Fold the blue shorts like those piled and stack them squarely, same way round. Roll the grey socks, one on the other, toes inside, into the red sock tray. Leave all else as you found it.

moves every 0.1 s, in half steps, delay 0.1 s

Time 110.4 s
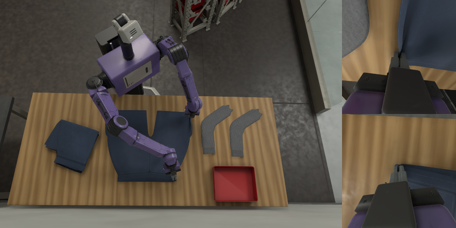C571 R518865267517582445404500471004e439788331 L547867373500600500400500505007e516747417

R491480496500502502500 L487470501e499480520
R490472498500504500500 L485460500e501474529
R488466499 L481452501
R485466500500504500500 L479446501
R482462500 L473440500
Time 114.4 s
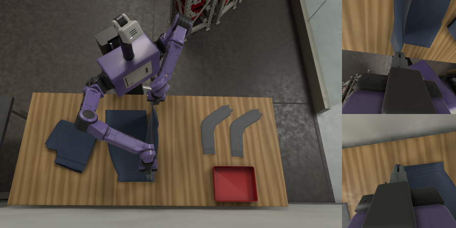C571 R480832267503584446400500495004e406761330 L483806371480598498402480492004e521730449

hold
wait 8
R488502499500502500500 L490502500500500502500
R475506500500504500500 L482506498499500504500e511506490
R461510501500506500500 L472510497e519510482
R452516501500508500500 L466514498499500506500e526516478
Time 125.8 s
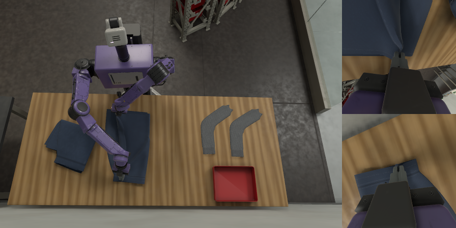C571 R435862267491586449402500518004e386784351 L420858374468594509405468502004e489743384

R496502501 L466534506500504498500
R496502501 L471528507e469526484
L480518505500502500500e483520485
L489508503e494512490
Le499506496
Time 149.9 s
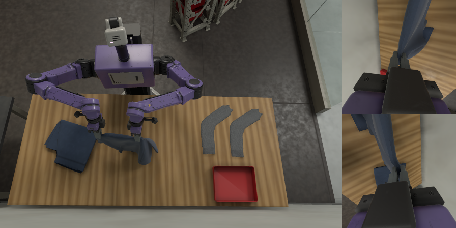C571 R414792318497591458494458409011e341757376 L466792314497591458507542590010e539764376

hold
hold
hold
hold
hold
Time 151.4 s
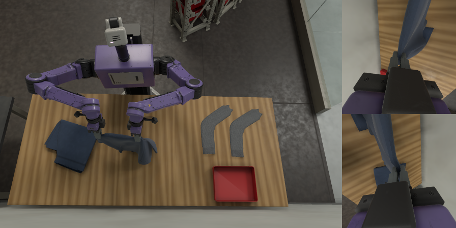C571 R414792317497591458494458410011e342757376 L466792313497590458507543590010e538764375

R495498455494502500500 L495496455494500500500
R494496451492500500495 L494496451494500500500
R492496451e506516483 L494494451492500500500
R492496449492500500500 L492496449492500500500
R492496449492500500500 L493496447492500500500
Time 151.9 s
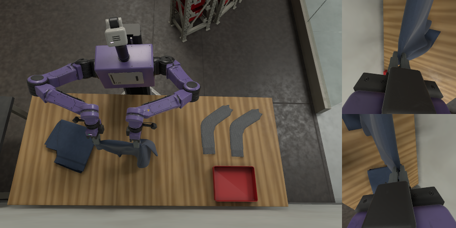C571 R413791307496589454494454411008e343759373 L465791304497589454506546589010e534766372

R493498447492500500500 L493496447492500500500
R493496445492500500500 L495496445492500500500e476514482
R493498447492500500500 L493496447489500501500
R493498447490500500500 L493498447489500501500
R493504445490500500500 L493502445489500501500
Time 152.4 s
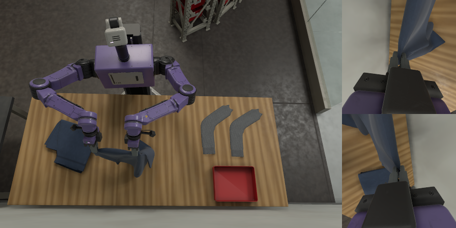C571 R411791296496586450494450414008e346761370 L463791292496586450506550586010e528769368

R494510443489500501500e511520480 L493510445490500500500
R492526442489500501500e507528479 L494526443490500500500
R493542445489500501500 L493542445489500501500
R493552455490500500500 L495554453489500501500
R495556470492500500500 L496556468489500501500
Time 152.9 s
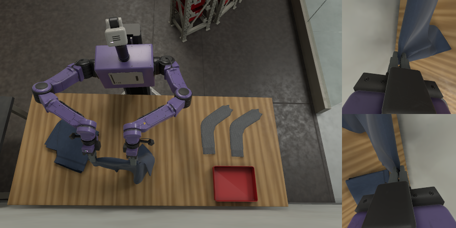C571 R410795284496583444494444417008e347766366 L461795281496583444506556583010e524773365

R500556492 L499556489e514532493
R502554509 L502552509
R506552524498500500500 L506552524
R510552533e481520501 L510552535
R512554544e481516503 L511554546
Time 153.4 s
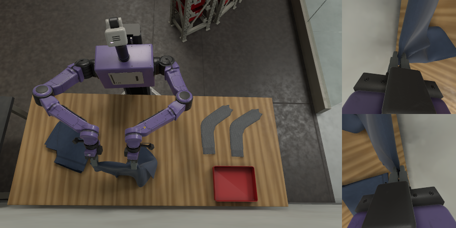C571 R410807284496581441494441419008e344769365 L462807280496581441506559580010e529778365

R514554553e482512506 L514554553
R516554562e484508508 L516554562
R517552566e485504509 L517554566
R518552570e486506507 L518554570
R518552570e491504504 L518554570
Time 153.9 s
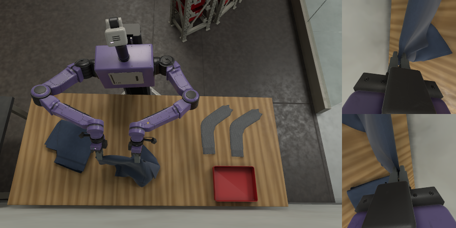C571 R413818295496581441494441420008e341771367 L465818291495580441506560580010e539781369

R517554572e493506502 L518554570
R518552570e496504501 L518552568
R517552566502500500500e500504498 L517550566502500499500
R516550562504500501500e503504497 L517550564504500499500
R516550560506500500500e506506493 L516550560506500500500
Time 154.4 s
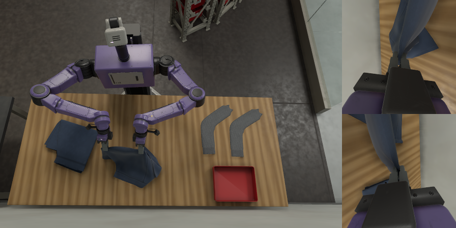C571 R416829309496581441494441419008e340772367 L468829305496581441506559580010e547784374

R515550557506500500500 L515552557506500500500
R515552557508500500500 L513552555508500500500
R513552555508500500500 L513550555509500498500e519520513
R513550555508500500500 L515548555509500498500
R514548553508500500500 L513548555509500498500
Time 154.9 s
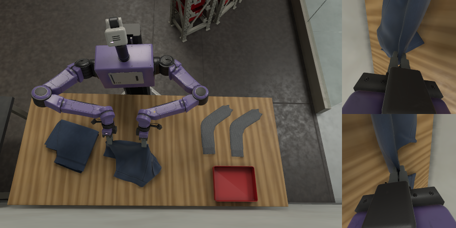C571 R419839321496584445494445417008e342773365 L471839317496583445506555583010e552788377

R514544553507500498500 L514546553
R514542553507500498500e513512489 L514544553506500500500
R514542553508500500500e516514485 L514542551508500500500
R514540551508500500500 L512538550508500500500
R513536548506500500500 L513536548508500500500
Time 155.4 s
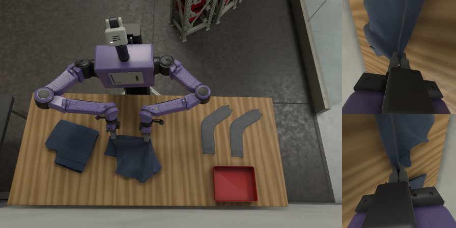C571 R422848331496586449494449414008e345775362 L474848327496586449506551586010e556791381

R513534548506500500500 L513534548506500500500
R513532548506500500500 L513532548506500500500
R511530546506500500500 L513530547507500498500
R512528544508500500500 L512528544509500498500e515516514
R510524544509500498500 L510524544509500498500
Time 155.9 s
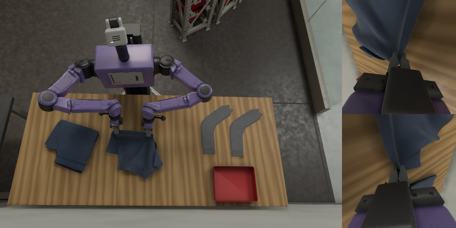C571 R425855341496588453494453412008e350776360 L477855337496588453507547588010e559793384

R510522542509500498500e519512490 L510522542508498500500
R511518540509500498500e515510491 L510518542508500500500
R509516537508500500500e519510490 L511518538508500500500
R508514533506500500500 L508514535508500500500
R506510524 L506510524
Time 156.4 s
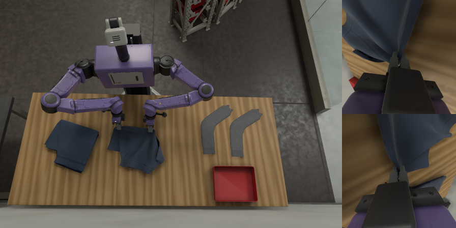C571 R427859349497591458493458409008e353777358 L479859345497591458507542590010e562795387

hold
hold
hold
hold
hold
R500500500500500500510 L500500500500500500510
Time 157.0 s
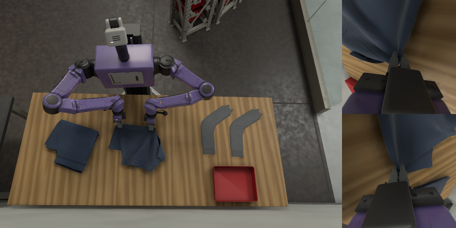C571 R428861351497591459493459409008e354777357 L479860347497591460506540591010e562795387

R500500500500500500505 L500500500500500500504
hold
hold
R500500500500500500507 L500500500500500500506
hold
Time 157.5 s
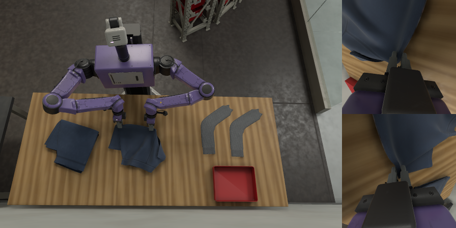C571 R428861351497591459493459409017e354777357 L479860347497591460506540591016e562795387

R500498500 L500498500
hold
R500498500500500500508 L500498500500500500507
L500498500
R500498500500500500506 L500498500500500500507
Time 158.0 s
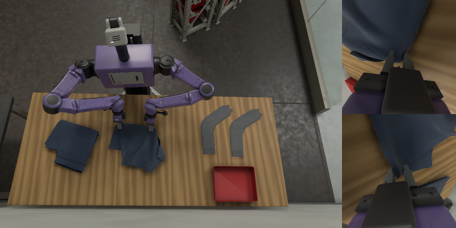C571 R428860351497591459493459409028e354777357 L479860347497591460506540591027e562795387

R500496500502500500500 L500496500
R500494500 L500494500502500499500
R500484500508502500500 L500484500506498500500
R500474500513502499504 L500474500513498499503
R499460498517504498500 L500460498516496500500
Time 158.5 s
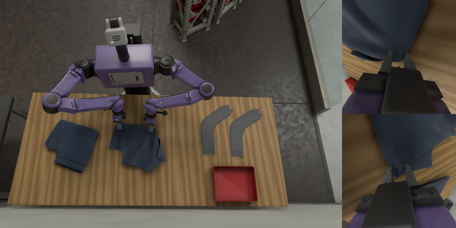C571 R428858351497593463493463408038e353776358 L479858347497593462506538592037e562794387

R499450496517504496500 L500450498518496500500
R498444491519504497500e470486519 L501444496518496500500
R499442489519506497503e473490518 L501442494518496500503
R497448487516512494500e475490518 L500446490517486504500
R494452482513520491500 L501452486516476508500
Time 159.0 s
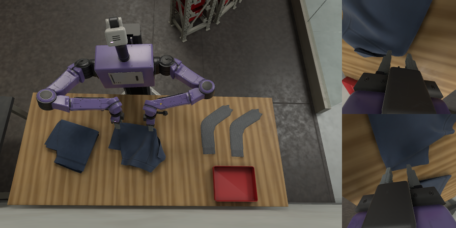C571 R427848350498597475488475404041e347773362 L480847346498597474502526597040e561787386

R492458475512528486500 L503456478514466512500
R489460470510532486500 L505460472511460513500
R488462464510534484500 L507460465511458515500e494486499
R485462459510536486503 L506464458511458515503e495490497
R484464455510536484500 L507464454511458515500e493492494
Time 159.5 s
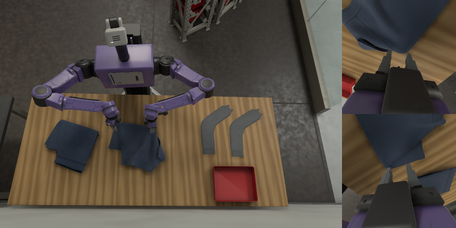C571 R425839344503598482466484407044e342771366 L481839341495598482474516595044e560783386

R485466453510536486500 L508466451511458515500
R485468451510536484500 L506468450511458515500
R488470450510534486500 L504470450511458515500
R490472450510534486500e488506505 L502472449511458513500
R494474451508534485500 L502474451509458513500
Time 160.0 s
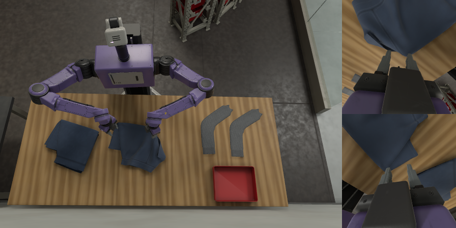C571 R422833334510599488443496418044e338771369 L482832330489599488446505584043e557780385

R498476450501536488500 L502476451503458511500
R498478450496536491500 L499478452496458509500
R500480451491538494500 L499478452492458508500e491492494
R500480451491538494500 L501480455490458506500e488492491
R500482451491536494500 L501482455490458506500
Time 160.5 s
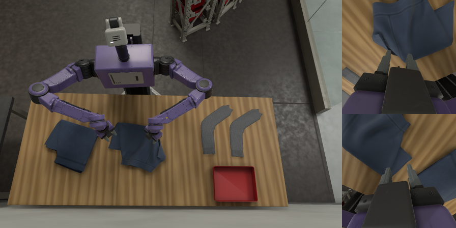C571 R422828323513598483423499436044e339770369 L482828321487598483423501564043e555778383

R500484451491534494500 L500484457491460504500
R500484451491534496500 L500484457491462504500
R499486454491532496500e514492493 L500486459491464504500
R499486454491530496500e514494493 L499486461491466504500
R500490459493528496500e514496493 L499488463493466504500
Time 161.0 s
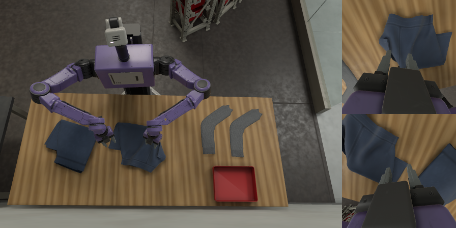C571 R422825314511596474410499456044e342768368 L482825312490596474409502541043e552775381

R499490461493526496500 L499490465493468504500
R499492463493526496500 L500492467493472504500
R500492467493522496500 L501492471493474504500
R499494469495520497500 L500494475493478504500
R499496479497514497500 L500496484495484503500
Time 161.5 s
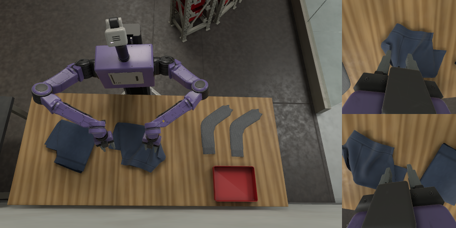C571 R422823306509594468404500472044e345766367 L482823305493594468402500522043e549773379

L500498490
hold
hold
hold
R496500501 L488502499e492504490
R489500501500498500500 L474504496e482502483
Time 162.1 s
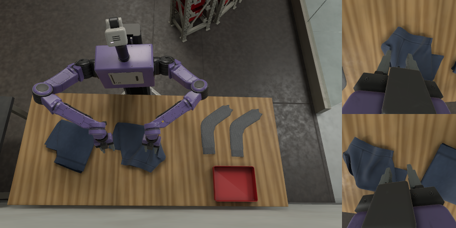C571 R422823305509594467403500475044e346766367 L482823304493594466402500518043e548773378

R483500502 L463508493502498499500e473500477
R479502503502496500500 L455510491
R476502504 L451512490
R476502504502496500500 L449514489500498500500
R474502506501496502500e479512509 L448518487
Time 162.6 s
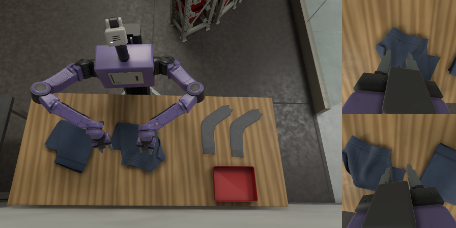C571 R418824305509594468404500473044e342767368 L473825302494594467402500517043e541772373

R472500505501496502500 L445520488500498500500
R470502505502496500500 L443524488500498500500
R468502504502496500500 L441526487502498500500e451510471
R468502504502496500500 L441530487502496500500e450514471
R468502506504496501500 L442532485e449516473
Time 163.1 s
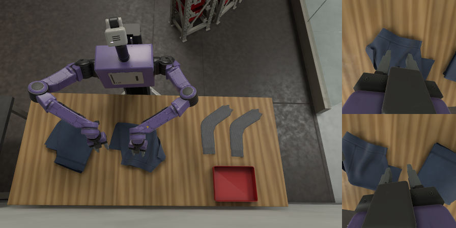C571 R411824306509595469404500471044e337769371 L461830299495595468401500516043e531773367

R466502506504494501500 L444534486e449516475
R466502506 L446536486500498500500e448516477
R464502505502494500500 L446538486500498500500e448516479
R464502505501496502500 L447540489500496500500e448520479
R464504505501494502500 L450542487
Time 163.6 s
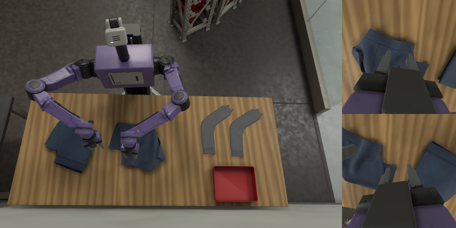C571 R404824307510595471406500467044e332771374 L450838297496595469401500513043e520776363

R466502506504494501500 L451542488502496500497
R466502506 L454544486500498500497
R466502504504496501500 L455544489500498500500
R466502504501496502500 L456548487
R468502504501494502500 L458550487
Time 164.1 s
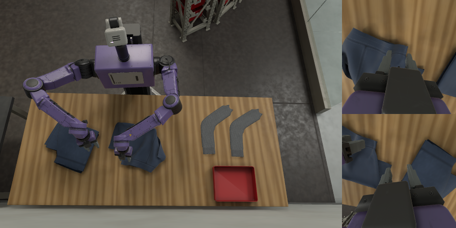C571 R397825308510596474407500464044e328773378 L440847294497595469401500511040e510781360

R470502505 L464554489e459540490
R470502505502496500500 L471554491
R472502505502496500500 L483552496
R474502506502496500500 L490550498
R476502504502496500500 L496546499
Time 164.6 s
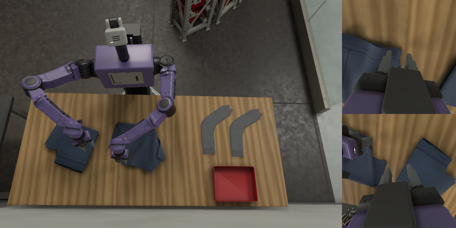C571 R391825309511596475408500461044e325775381 L435857292497595469401500511040e503788358

R476502504 L500546500
R479502503502498500500 L500540500
R483502504502498500500 L502538500
R489500501 L500524500
L500512500
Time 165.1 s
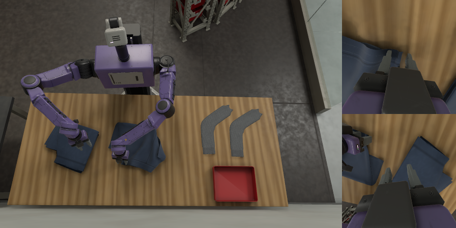C571 R387826310511597476409500459044e323777383 L435866292497595469401500512040e502792358

hold
hold
hold
L500500500500500500493
L500502500
hold
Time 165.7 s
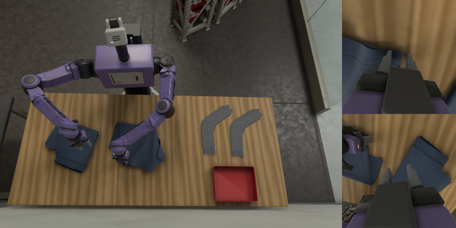C571 R387826310511597476409500459044e323777383 L435866292497595469401500512034e502792358

hold
L500500500500500500494
hold
L500502500500500500494
hold
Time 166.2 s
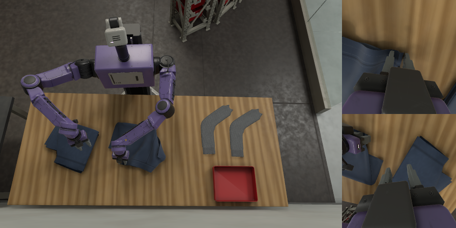C571 R387826310511597476409500459044e323777383 L435866292497595469401500511022e502792358

hold
L500502500
L500502502500500500490
L500502500500500500490
L500502500500500500504
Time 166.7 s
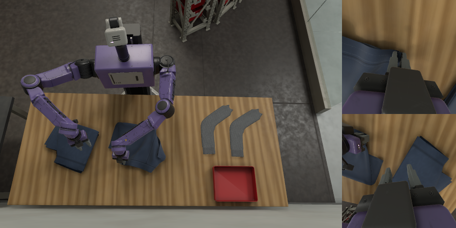C571 R387826310511597476409500459044e323777383 L435867292497595469401500511012e502792358

hold
hold
R500500500 L502500500502500500492
L500500500502500500492e506508501
hold
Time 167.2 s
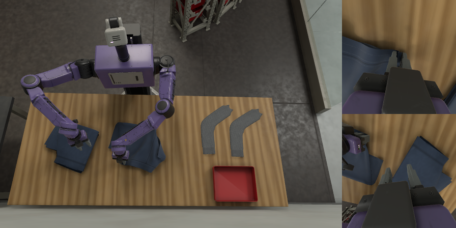C571 R387826310511597476409500459044e323777383 L435867292497595469401500511009e502792358

L500502500
hold
hold
L500500500498500500495
L500500500498500500495
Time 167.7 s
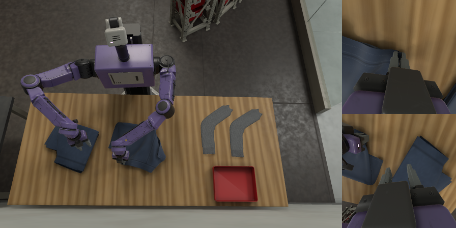C571 R387826310511597476409500459044e323777383 L435867292497595470401500511008e502793358

hold
hold
hold
hold
L503488497
L503472495
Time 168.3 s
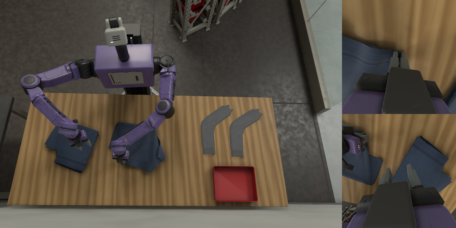C571 R387826310511597476409500459044e323777383 L435866292497595469401501511008e502793358

L506458493498500501500
L508450492498498501500
L511446490
L515444489498498501500e514478501
L517442490496498499500
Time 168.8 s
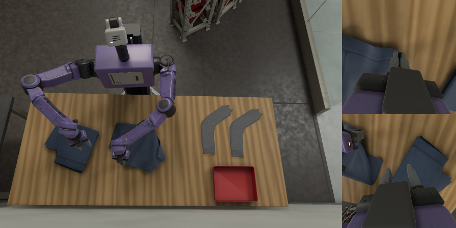C571 R387826310511597476409500459044e323777383 L437857290496595468401500511008e504788358

L519442490496498501500
L523438489496498501500
L528438488494498500500
L534434488494496500500e527470507
L541432485494496499500e532468512
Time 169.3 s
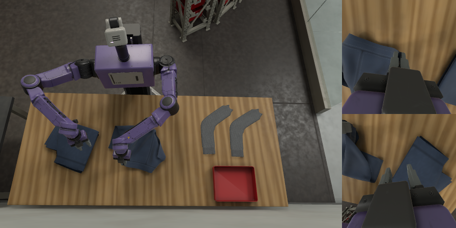C571 R387826310511597476409500459044e323777383 L441844288497593464400500509008e509781359

L549426485494496500500e536468511
L555426487492496500500e542466515
L561426486492494500500e548472516
L567430486492494500500
L572434485494494500500
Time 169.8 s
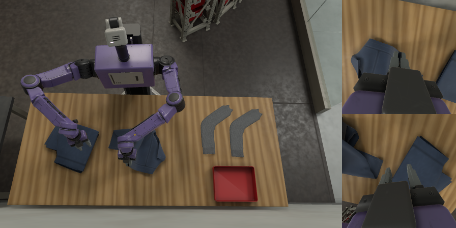C571 R387826310511597476409500459044e323777383 L453830285498591459400500505008e518775362

L576440486494496500500
L578450484492496500500
L580460485492496500500
L582474483492494498500e550498521
L582484483494494499500e549506518
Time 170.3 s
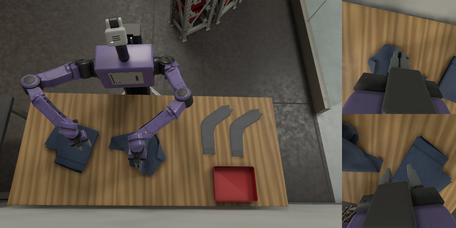C571 R387826310511597476409500459044e323777383 L468820282499589454400500502008e528771367

L585494482494496499500e551512519
L587498482494496500500e552512521
L591498482494496500500e552512523
L593498482494496500500e548512522
L594498480494496499500e546514524
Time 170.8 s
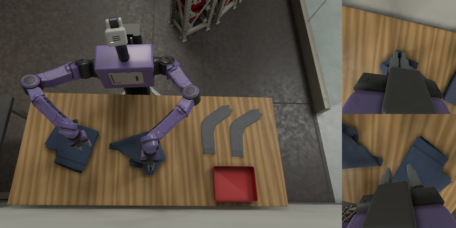C571 R387826310511597476409500459044e323777383 L486819278500587450400500499008e539774371

L593500482494496499500
L593500482494496499500
L591500483494496499500
L588498487494496499500
L585498488e535518523
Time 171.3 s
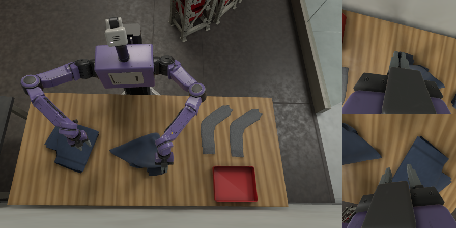C571 R387826310511597476409500459044e323777383 L505819275502585447400500497008e547776376

L581504489496498501500
L577510490496498501500
L572516491
L568522492496498499500
L563530495
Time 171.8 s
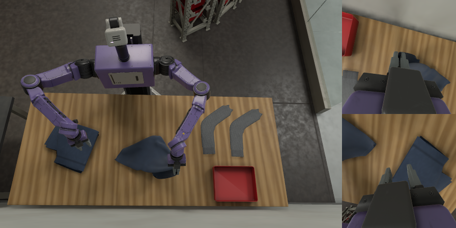C571 R387826310511597476409500459044e323777383 L520821272503583445400500495008e553780380

L561534495498496500500
L559536494498496500500
L557536496
L550536496498498500500e516522512
L546534497e514526510
